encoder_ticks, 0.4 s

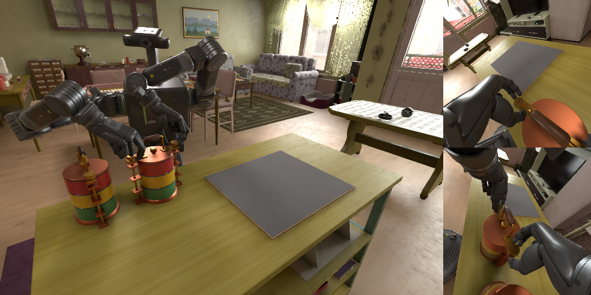R joints 102 42 -68 87 115 -83 -18, 512 -131 183, -20 7 -98, 32 95 0, 33, tips 15 23 124, 24 71 126, 6 71 125, -10 40 65, -21 38 58. L joints 144 -1 -112 94 114 -103 167, 447 13 184, 21 -3 -98, -12 -99 0, 33, tips 15 -23 124, 24 -71 125, 6 -71 125, -10 -40 65, -21 -39 59. Torso joints 170. Base. Camera 1186 -70 508, -85 30 -43, 33 94 1
3210,2524,1275,3035,3353,1102,1840,33,15,23,124,24,71,126,6,71,125,-10,40,65,-21,38,58,3691,2037,772,3121,3347,878,3946,33,15,-23,124,24,-71,125,6,-71,125,-10,-40,65,-21,-39,59,170,0,0,2048

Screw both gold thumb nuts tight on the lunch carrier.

3208,2505,1283,3003,3376,1066,1767,33,15,23,124,24,71,126,6,71,125,-10,40,66,-21,39,59,3668,2028,785,3087,3364,835,3999,33,15,-23,124,24,-70,125,6,-71,125,-10,-40,66,-21,-39,60,169,0,0,2048
